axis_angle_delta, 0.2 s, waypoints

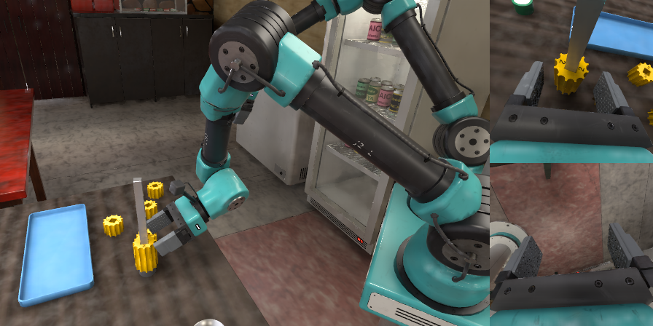R 661 -80 255, 37 10 -93, 80 -55 26, 94. L 591 360 94, 51 76 -40, 83 -56 -2, 72. Camera 156 800 602, 40 -79 -46, -88 -48 5

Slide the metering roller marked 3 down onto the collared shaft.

right position: 0.0 0.0 0.0
left position: -0.4 -3.0 1.5; rotation: -0.17 0.94 -0.28 5.3
